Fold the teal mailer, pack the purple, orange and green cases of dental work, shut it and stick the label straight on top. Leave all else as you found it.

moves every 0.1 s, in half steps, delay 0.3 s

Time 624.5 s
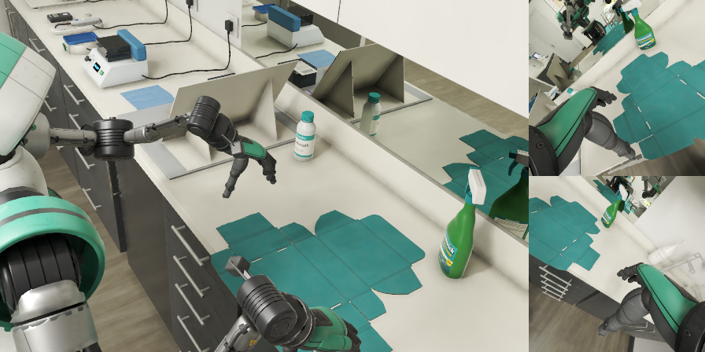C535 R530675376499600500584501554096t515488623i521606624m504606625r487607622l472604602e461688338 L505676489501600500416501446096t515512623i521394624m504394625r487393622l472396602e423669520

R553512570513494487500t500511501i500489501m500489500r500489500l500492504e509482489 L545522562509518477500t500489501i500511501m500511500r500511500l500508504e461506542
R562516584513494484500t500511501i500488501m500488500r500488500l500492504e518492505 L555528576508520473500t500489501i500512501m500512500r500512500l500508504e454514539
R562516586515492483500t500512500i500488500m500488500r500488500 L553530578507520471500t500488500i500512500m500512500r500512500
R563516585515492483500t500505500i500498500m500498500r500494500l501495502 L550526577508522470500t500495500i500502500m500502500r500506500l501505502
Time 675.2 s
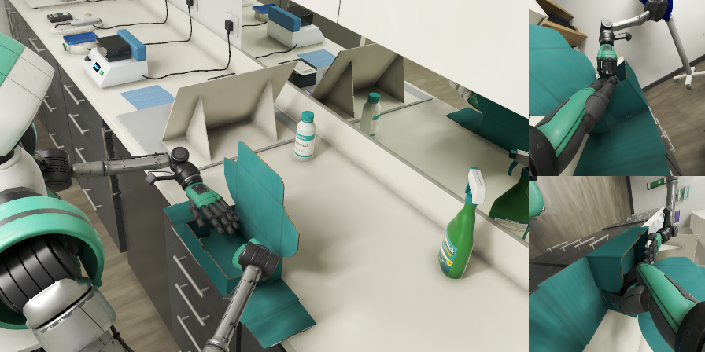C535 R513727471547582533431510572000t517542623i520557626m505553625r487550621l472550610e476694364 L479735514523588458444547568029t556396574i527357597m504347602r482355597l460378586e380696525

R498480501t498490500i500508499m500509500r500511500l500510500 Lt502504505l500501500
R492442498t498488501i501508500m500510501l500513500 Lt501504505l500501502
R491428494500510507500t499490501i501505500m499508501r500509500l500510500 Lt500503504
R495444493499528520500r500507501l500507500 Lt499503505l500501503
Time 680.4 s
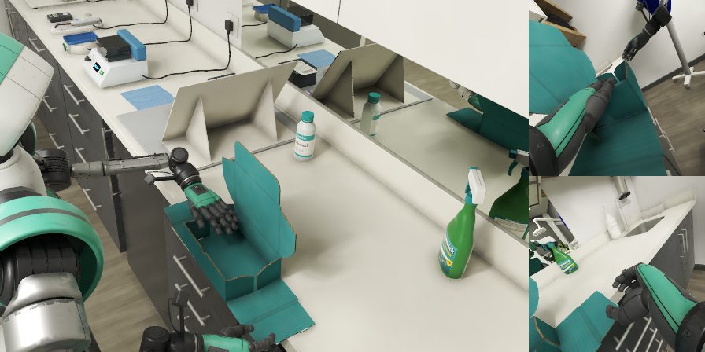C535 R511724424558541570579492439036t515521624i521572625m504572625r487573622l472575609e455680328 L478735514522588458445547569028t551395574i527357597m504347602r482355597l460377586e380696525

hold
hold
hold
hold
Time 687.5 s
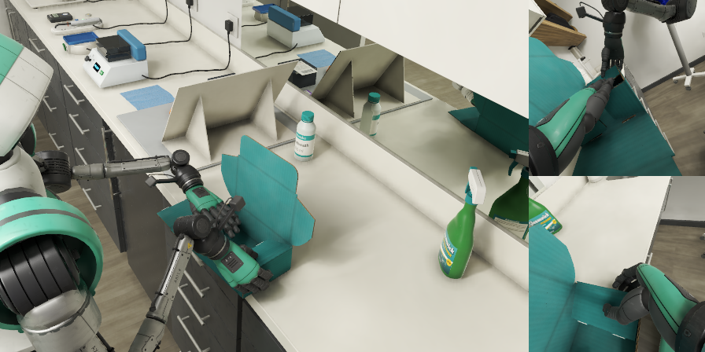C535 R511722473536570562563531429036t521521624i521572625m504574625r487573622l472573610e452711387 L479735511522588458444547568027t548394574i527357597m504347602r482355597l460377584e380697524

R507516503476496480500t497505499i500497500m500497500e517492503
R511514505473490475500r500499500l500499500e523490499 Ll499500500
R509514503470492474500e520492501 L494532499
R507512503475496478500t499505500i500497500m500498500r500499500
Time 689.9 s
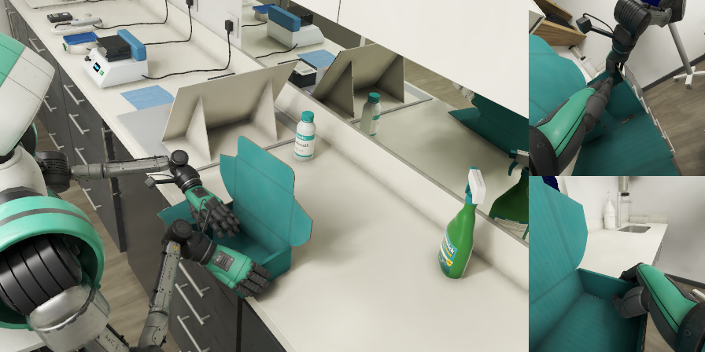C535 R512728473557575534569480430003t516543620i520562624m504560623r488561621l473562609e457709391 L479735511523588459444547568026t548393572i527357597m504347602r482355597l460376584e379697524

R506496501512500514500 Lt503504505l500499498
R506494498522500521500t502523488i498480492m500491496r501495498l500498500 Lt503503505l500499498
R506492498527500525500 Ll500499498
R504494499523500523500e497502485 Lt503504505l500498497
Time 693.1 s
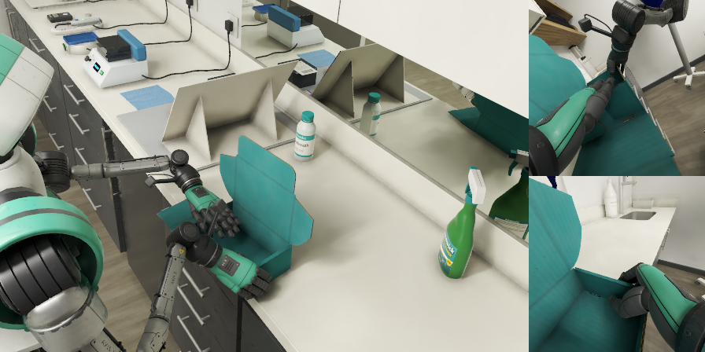C535 R512730472549576543572493431005t518540622i521560625m504559625r487557622l473557609e457709387 L479735511522588458444547568027t550394574i527357597m504347602r482355597l460378587e379697524

hold
hold
Ll501500500
Ll501501501
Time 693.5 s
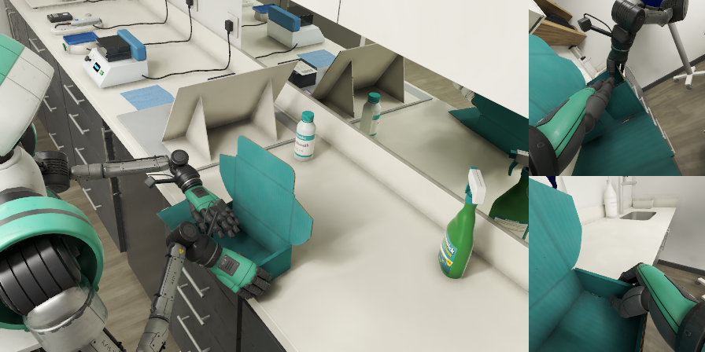C535 R512730472549576543572493431005t517540623i521560625m504559625r487558622l473557609e456709387 L479735511523588459444547568027t550394574i527357597m504347602r482355597l460378586e379697524

Rt498503499i500497499m500499500
Rt499500500i500499500m500499500r500499500
Rt500499500i500501500m500501500r500501500l500501500
Rt500498500i500502500m500502500r500502500l500502500
Lt503504504
Ll499500500
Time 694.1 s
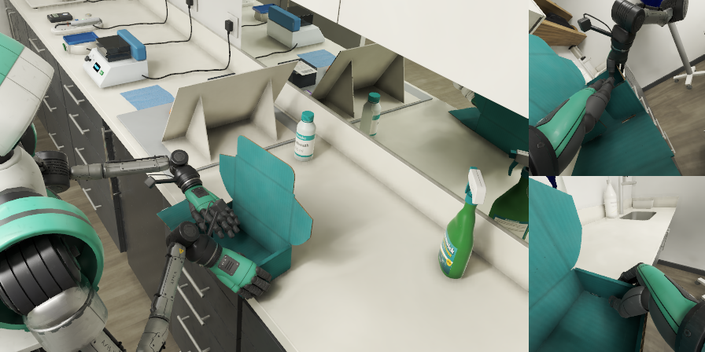C535 R512730472549576543572493431006t517539623i521561625m504559625r487558622l473557609e456709387 L479735511523588459444547568027t550394574i527357597m504347602r482355597l461379586e379697524

hold
Lt504503504
Rt500502500 Lt503503504
Rt500502499
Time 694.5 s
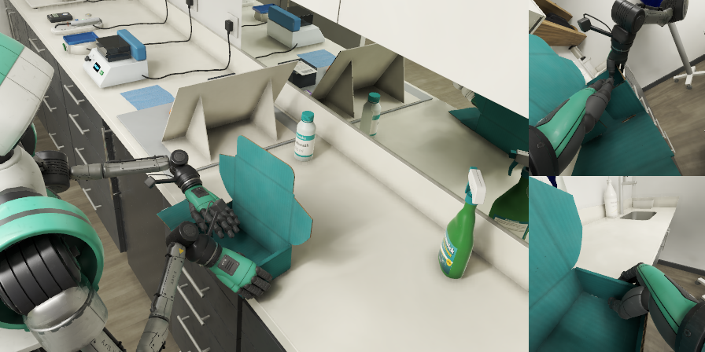C535 R512730473549576543572493431011t517536623i521563625m504561625r487560622l473559609e456709387 L479735511523588459444547568027t548394574i527357597m504347602r482355597l461379586e379697524

Ll500499500
Rt500503499
Ll500499500
Ll500499499
Lt503503503l500499498
Rt497496501i500495500m500495500r500494500l500496500
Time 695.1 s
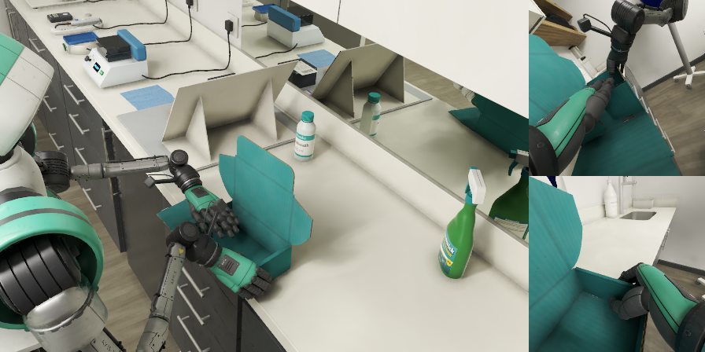C535 R512730473549576543572493431011t518536623i521563625m504561625r487560622l473559609e456709387 L479735511523588459444547568027t548394574i527357597m504347602r482355597l460377586e379697524

Rt497495501
Ri500499500m500495500r500494500l500495500
Rt500503499i500499499m500500499r500498499l500501500 Lt503502503
R501502504t501509498i500498499r500500499 Ll499498497
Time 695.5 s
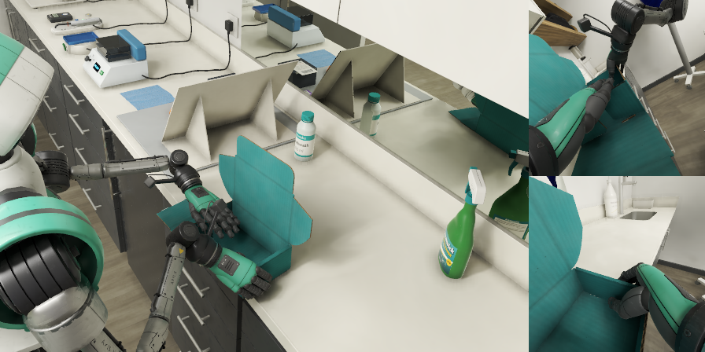C535 R512730473549576543572493431010t517536623i521562625m504561625r487559622l473559609e456709387 L479735511523588459444547568027t547394574i527357597m504347602r482355597l460378586e379697524

Rt502514496i500495498m500500499r500501499l500502500
Rr501499499 Lt502503504
Rt501508498i499494498m500497499r501497499 Lt502503504
Rt500505499i499493498 L494530499t503504504l499498496
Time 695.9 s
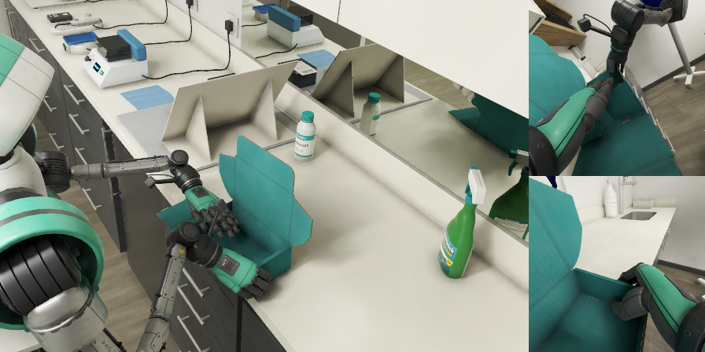C535 R513730472549576543572493431011t516533624i521560625m504559625r487556622l473557609e457709387 L479735511523588459444547568027t548394574i527357597m504347602r482355597l461378586e379697524

hold
Rt501506498l500499500 Ll499498496
Rt501507498m501497499 Ll499498496
Lt503503504l499498495
R502508503 Lt504503504l500498495
R501522502498500501500 Lt502502504l500497494
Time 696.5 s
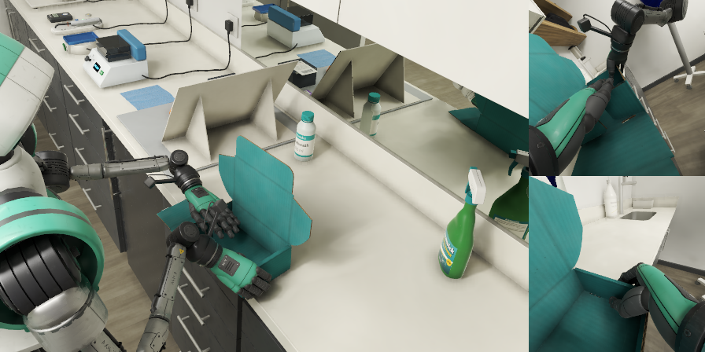C535 R513730472549576543572493431005t516538623i521559625m504558625r488556622l473556609e457709387 L479735511523588459444547568027t547394574i527357597m504347602r482355597l460377586e379697524

R501526502 Lt502503504l500497494
R501522502 Lt503503504l499497493
Rr499500500 Ll499497494
Lt504504504l499497493
Lt504504504l500500498
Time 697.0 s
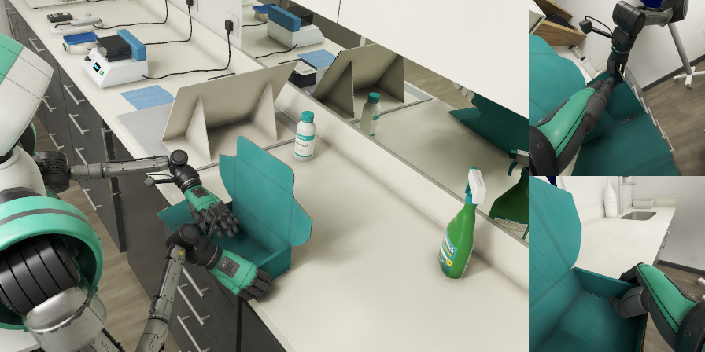C535 R513731472549576543572492431005t518538623i521559625m505558625r488556621l473556609e456709387 L479735511523588459444547568027t548393574i527357597m504347602r482355597l460376584e379697524

Lt503503504l500503503
Lt503503504l500502502
R501518502t499506498i500496499 Ll500501502
R502502503t500502500i500498500m500499500r500500501 Lt504504504l500500501
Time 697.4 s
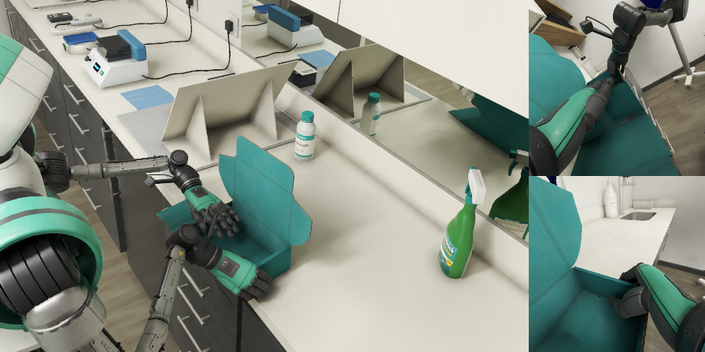C535 R513731472549576543572492431005t518538623i521558625m505557625r488556621l473556609e456709387 L479735511523588458444547568027t548394574i527357597m504347602r482355597l459372576e379697524

R504480502499502506500t500499500i500501500m500501500r500501500 Ll500501502
R504462502509502513500t500499500m500501500l500502500 Lt506505504l501501503
R506454501520504522500t500499500i500502500m500502500r500502499l500503500
R505454497525504526500t501499500i500503500m500503500r500502500l500503500e500500500 Ll501501503
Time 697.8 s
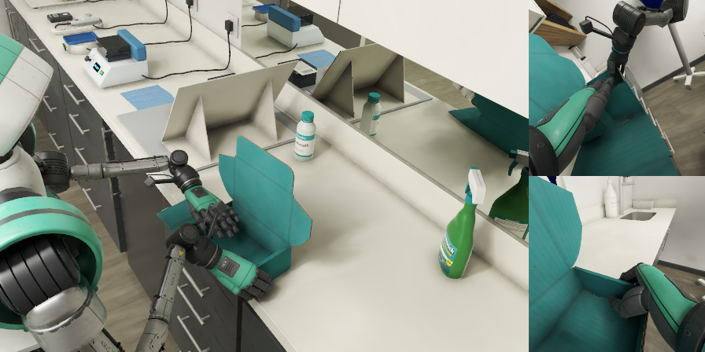C535 R513730472549576542572492431005t518538623i521559625m505558625r487556621l473556609e456709387 L479735511523588458444547568027t549394574i527357597m504347602r482355597l459374579e379697524

R505454494526504528500t501496499i500505500m500506499r500505499l500506500e501500502
R509458492525504526500t500494499i500505500m500508499r501506499l500508500e498500501 Lt504504504l500502503
R512466492524502525500t498494499i500504500m500506500r501507499l500508500 Lt504503504l500501501
R515484490518500519500t498496501m500503501r500508500l499507500 Lt503503503l500501502
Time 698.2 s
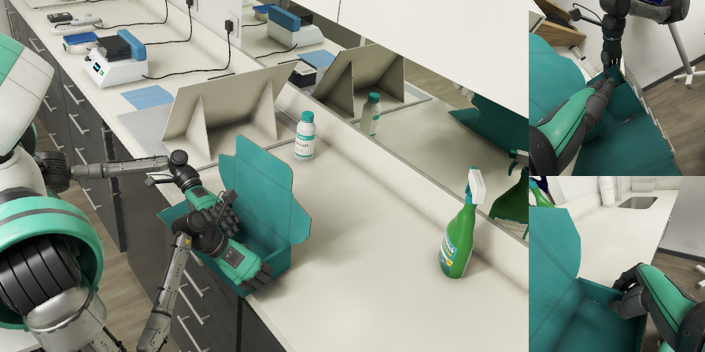C535 R513721472539577551570511430013t517533625i521561625m504561625r487560621l473559609e456709388 L479735511523588459444547568028t550395574i527357597m504347602r482355597l460375582e379697524

R515500487511500512500
R512506492i500501500r499501501 Lt502503503l500502502
Rt499500500r500498501 Ll499501501
Rr500497500 Lt504503503
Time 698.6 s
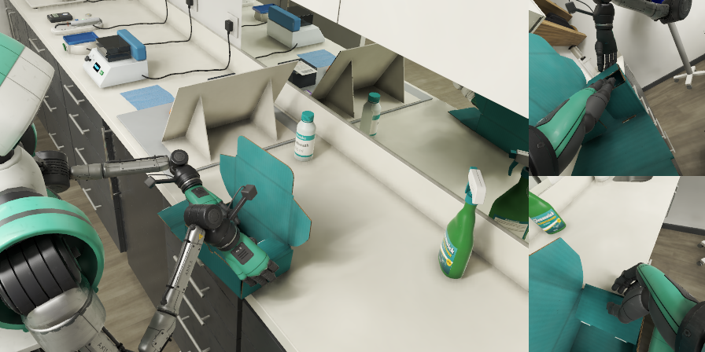C535 R514714470526573564565536433026t516526624i521566625m504568625r488568621l473568609e455710388 L479735511523588459444547568028t551395575i527357597m504347602r482355597l460376584e379697524

Rr500498500 Ll499500500
Ll500500499
hold
Rt500502500i500499500m500498500r500498500l500498500 Lt503502503l500501500
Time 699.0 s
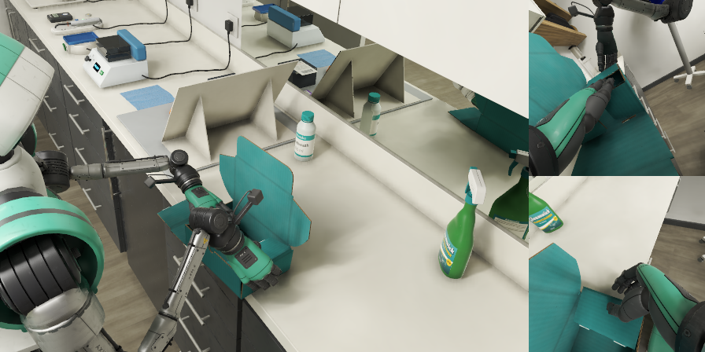C535 R515714469525572565564538433026t515526624i521567625m504568625r488569621l472570609e455710387 L479735511523588459444547568027t549394574i527357597m504347602r482355597l460377585e379697524

R499500503499504496500t500508500i500493500m500492500r500492500l500492500 Ll500501501
R497498502497506492500t500505500i500496501m500497500r500495500l500495500 Lt502502503l500499500
R495498503495504493500t501513497i500494499m500497499r500495500l500495500 Ll500499500
R497500507498502497500t500502500i500498500m500497500r500497500l500497500 Lt502503503l500501501
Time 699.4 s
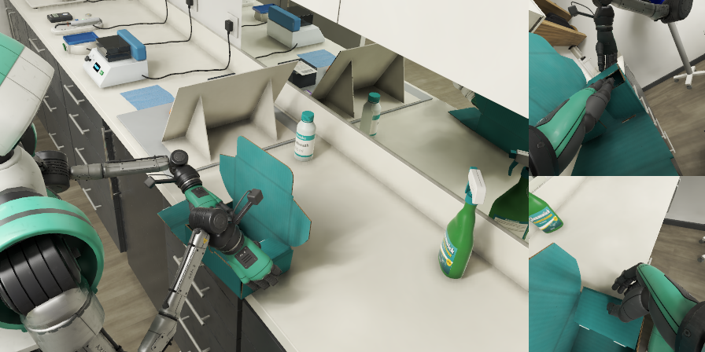C535 R515714469525572565564538433025t515527624i521566625m504567625r488567622l472569609e455710387 L479735511523588459444547568027t549394574i527357597m504347602r482355597l460378585e379697524

R497502507t500503500i500495500m500495500r500496500l500496500
R499502506r500499500
R498504508t500505498i500497499m500498499r500498499
R498506508t502517494i500491497m500495498r500496499l500495500 Lt503503504l500501501
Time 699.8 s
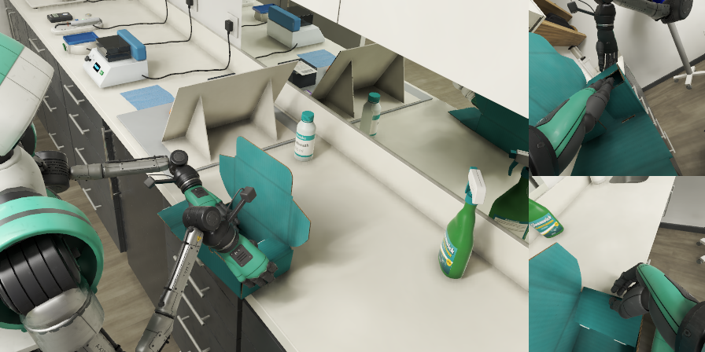C535 R514714469530572563563534431010t515536623i521560625m504561625r487561622l472562609e454710387 L479735511523588459444547568027t548394574i527357597m504347602r482355597l460377585e379697524

R499514506t502522491i500489495m500494497r500496499 Ll501500500
R501522504t502516494i500492497m500495498l501498500
R501530504t500507498i499497499m500498500l501498500 Ll500499500
R501536504t499500500i499501500m499500500r500499500
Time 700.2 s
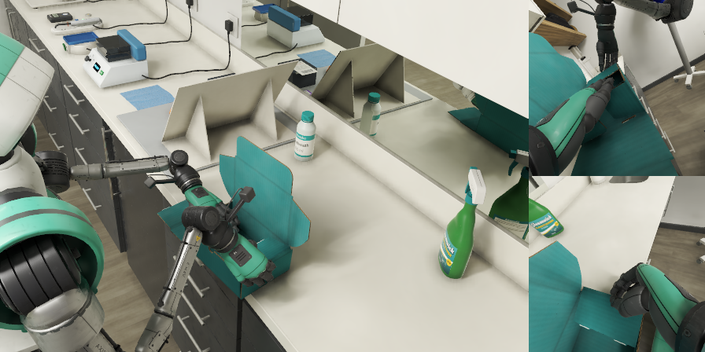C535 R514714469530572563564534431000t516544621i521554624m504557624r487559622l472559609e454710388 L479735511523588459444547568027t548394574i527357597m504347602r482355597l460378586e379697524

R502538506t497498500i500502500m500501500l499499500 Lt504504504
R502536506t496500500i500501500l499499500 Lt505504504l500502502
R503526505 Ll500503503
Lt506504505
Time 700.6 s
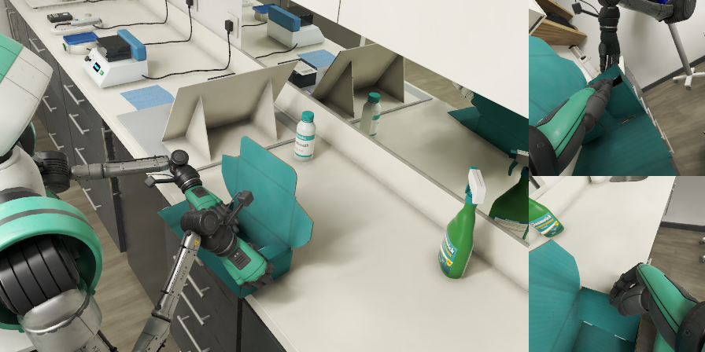C535 R513717469531571564564534431001t521540623i521554624m504557624r487559622l474557610e453710386 L479735511522588458443547568026t547393573i527357597m504347602r482355597l460377585e379697524

Lt506505505l500500499
Ll500499498
Lt506506505l500498497
Ll500497497
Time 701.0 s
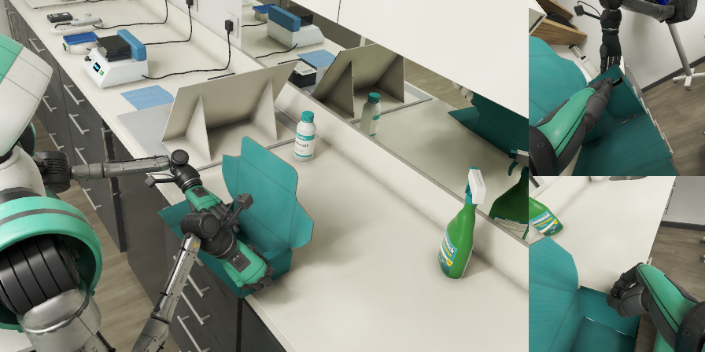C535 R513718469531570564564534431004t523538623i521555624m504558624r487559622l473557610e452711386 L479735511521588457443547568026t548393573i527357597m504347602r482355597l460380588e380697524

Lt507505506
hold
R500524507
R494526509 Lt505506505
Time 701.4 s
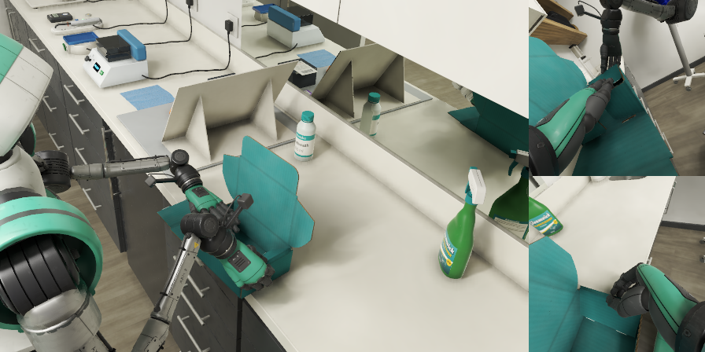C535 R513718469531570564564534431004t522537623i521555624m504558624r487559622l473557610e452711386 L479735511521588457443547567027t547394574i527357597m504347602r482355597l460377585e380697524

R491530508 Lt503505505
R492532506 Lt506506505l500501501
R493534505l498498499 Lt508506505
R493536505e498502494
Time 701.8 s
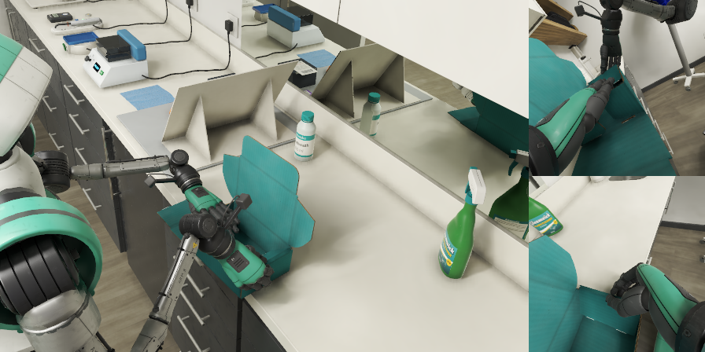C535 R513718469531570564564534431004t524538623i521556624m505558624r487559622l474558610e452711386 L479735511522588457443547568027t549394574i527357597m504347602r482355597l460376584e380697524

R493534505
Rt490509498i500499500l498499500 Lt506505505
Rt493514496 Ll499500501
Rt499516496m500499500l497499500 Lt504504504
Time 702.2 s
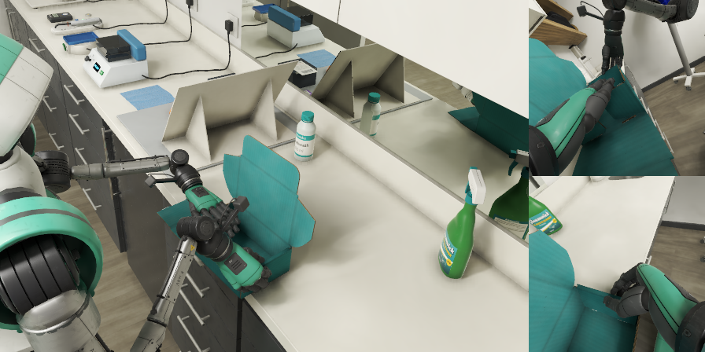C535 R512720469531570564564534431009t526533625i521556624m505558624r487560622l475557609e451711384 L479735511522588458443547568028t550395575i527357597m504347602r482355597l460377585e380697524

Rt501516495i500498499m500498500
Rt502517495i500497499 Lt503503503
Rt503518494m500497499r500497499
Rt503519494i500496499
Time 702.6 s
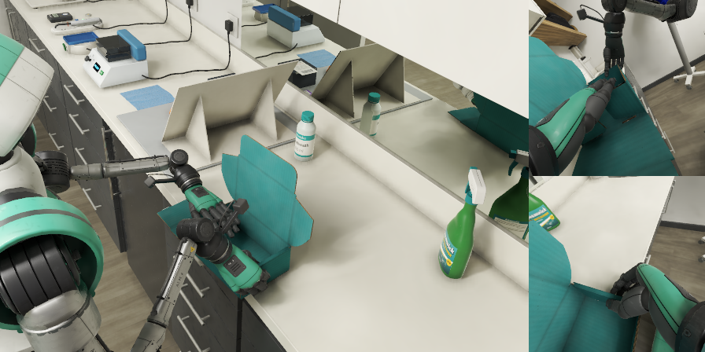C535 R511722469530571563564534431010t519532625i521556624m504559624r487560622l475558609e451711384 L479735511523588459444547568029t551396576i527357597m504347602r482355597l460377585e379697524

Rt503519494 Lt503503503
R503512508494502499500t502512496i500498499m500498499r500498499l498499500 Ll500500499
R505514518481502486500t500502500i500500499m500499500r500499500l499500500 L493532497t503502502
R504518524470502477500t500499500i500501500m500501500r500501500l500501500 L492532496l500499498
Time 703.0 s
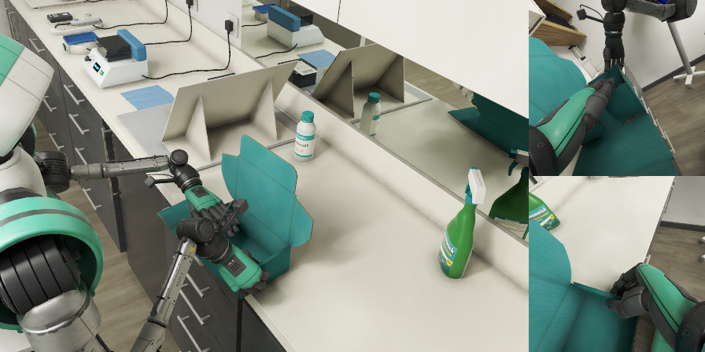C535 R511722469530572563564534431009t520532625i521555624m505558625r487560622l474558609e451711384 L479735511523588459444547568028t550395575i527357597m504347602r482355597l460377585e379697524

R503524522466500472500t499498500i500501500m500502500r500502500l501502500 L491532497t503502503l501500499
R501528519466498472500t500498500i500501500m500502500r500503500l500502500 Ll501501501
R497528514468498471500t500499500i500501500m500502500r500503500l500503500 Lt504504503l501501501
R498522511473498475500t495510497i499498499m499500500r500495500l498497500e513492515 Lt502504504
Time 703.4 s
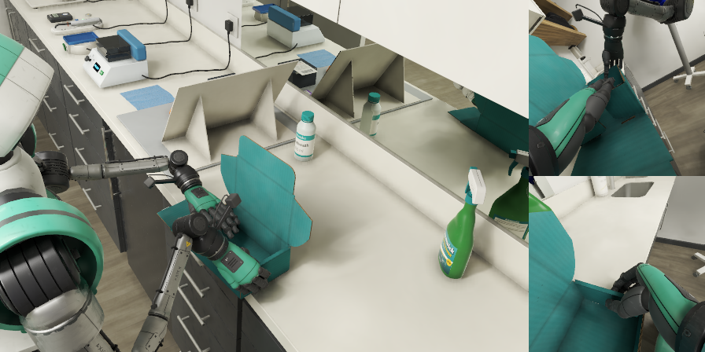C535 R512724471540576551567514427013t520531625i521557625m504559625r487560622l474559609e453711388 L479735511523588459444546568027t549394574i527357597m504347602r482355597l460377584e379698524

R500514507480500482500t496518495i499492498m500497499r500493500 L496530498t504504504l500501501
R502508503488500489500t498524492i499487496m500495499 Lt507505504
Rt501518494i499486496m500495499
Rt501513495i499485494m500496498
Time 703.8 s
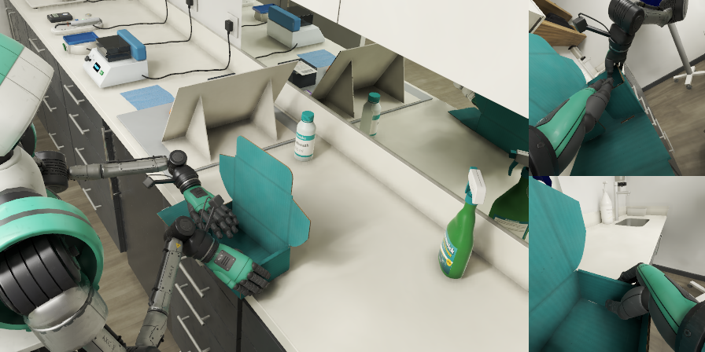C535 R512728472555576535567484428014t519532625i521561625m504561625r487560622l473560609e456709391 L478735511523588459444546568027t547394574i527357597m504347602r482355597l461378585e378698524

Ri499484494m500496498r501498499 Lt505504504
R502504503503500505500t502514495m500495498
R506500501511500512500m500496499
R506498498517500518500r500497499 Lt504503504l499500500
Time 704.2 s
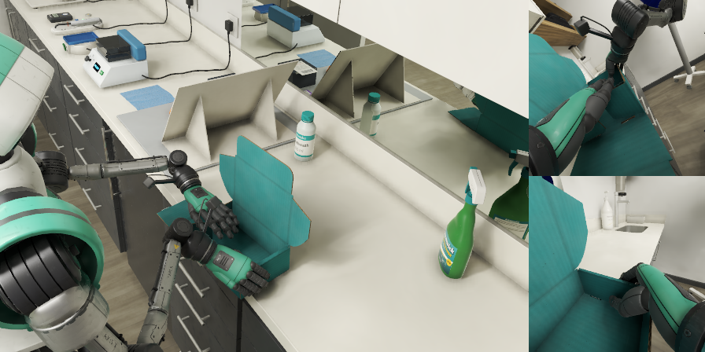C535 R512729472558575532567480428004t517540623i520559625m504558624r487556622l473557609e456709392 L478735511523588459444546568027t549394574i527357597m504347602r482355597l461378585e378697524

R506496498520500518500t503513495i500487495r500498499
R504496499516500516500t503510496i500490496m500499499
R504498502508500509500t504513495i500490496m500498499 Lt504504503
Rt505515494i500489496 Lt505504503
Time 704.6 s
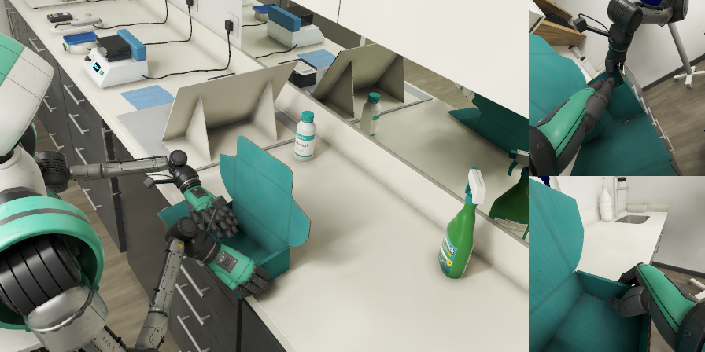C535 R512728472551577539568492427004t517538624i520557625m504557624r487556622l473557609e456709391 L478735511523588459444546568027t550394574i527357597m504347602r482355597l460378585e378697524

Rt505518493m501497499 Ll500500501
Ri499489496
Rt505518493i499488495m500496498l500499500
Rt506518493 Ll500499500
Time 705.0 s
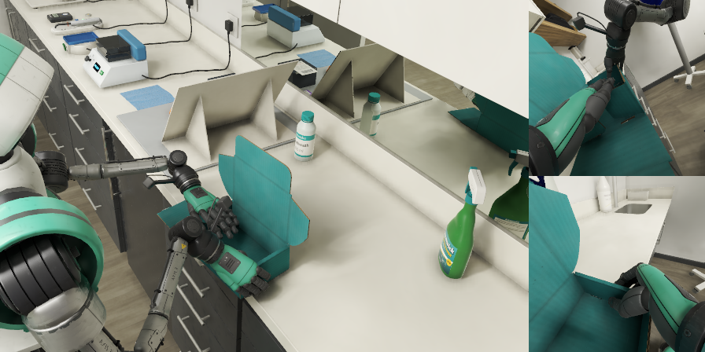C535 R512728472546577544568500427005t517537624i521557624m504557624r487556622l473557609e455710389 L478735511523588459444547568028t550394574i527357597m504347602r482355597l460378585e378698524

Rt506514495i499492497m500497499
R502504503t505511496i499494498m500499499r500498499
Rt503510497i499495498m500499500
R502504503t503508498i499496499r500499500 Lt505504503
R501504502t502507498m500499500
Rr500499500 Lt505504503
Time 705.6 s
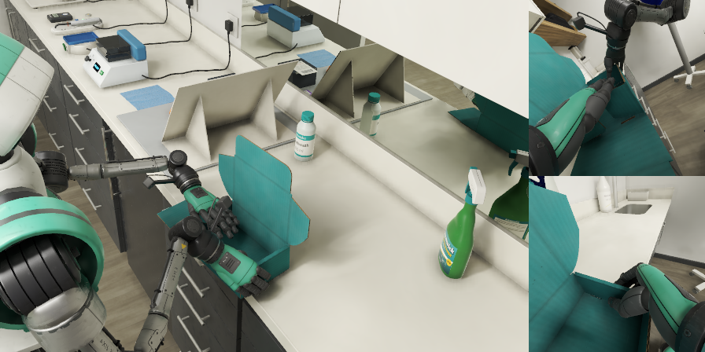C535 R512728472547577544568500427005t518537624i521557625m504557624r487556622l473556609e455710389 L478735511523588459444546568028t550395574i527357597m504347602r482355597l460376585e378697524

Rt502506498i500494498m501500500 Lt505503503
Rt501506498 Lt504503503
Ri500495498
Rt500504499i500497499 Lt503503503l501501500
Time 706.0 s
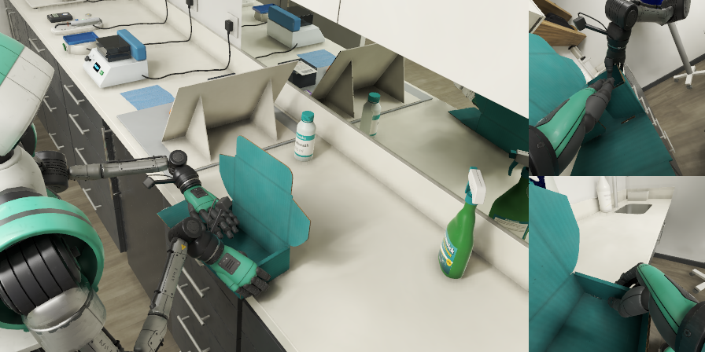C535 R512728472547577544568500427006t518537624i520557625m504558624r487557622l473556609e455710389 L478735511523588459444546568028t549395574i527357597m504347602r482355597l460376585e378697524

Rm499500500
Lt503502503
Rt500503499 Ll500499499
R502504503t500501500i500499500r500499500 Ll499498499
R502506503t500499500i500501500m501500500r500501500
